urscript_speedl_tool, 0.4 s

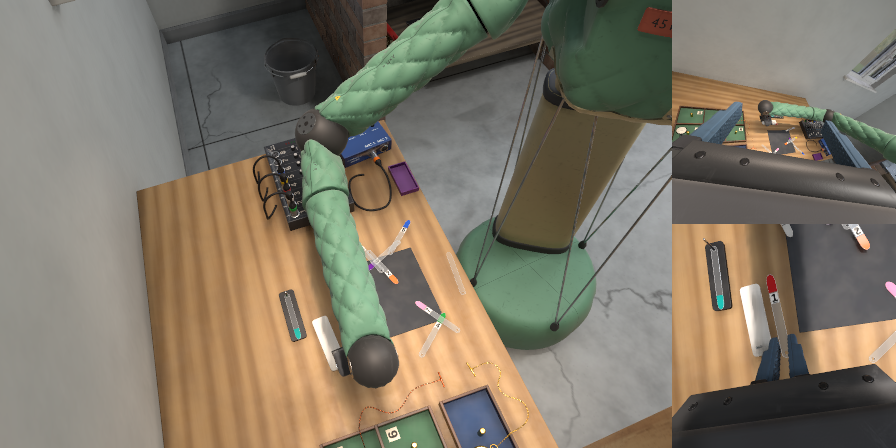R -34 1014 348, -17 89 43, 93 0 37, 12. L 381 464 179, -93 32 18, 9 -29 95, 110. Camera 1896, -6 83 55, 100 8 0

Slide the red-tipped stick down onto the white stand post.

speedl(in_tool([0.019, -0.096, 0.023, 0.00, -0.01, 0.02]), a=5) # right
rq_move(235) # right
speedl(in_tool([0.000, -0.001, -0.001, 0.00, 0.00, 0.00]), a=5) # left
rq_move(0) # left
